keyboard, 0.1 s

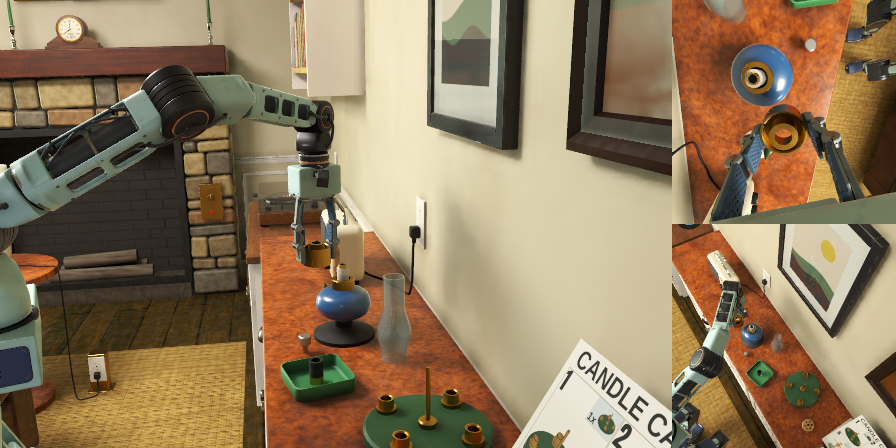R -52 373 1284, -1 100 0, -87 -1 -48, 58. Camera 542, -1 24 97, 100 3 0

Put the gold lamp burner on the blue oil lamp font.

> d5 r6 s5 q12 x12
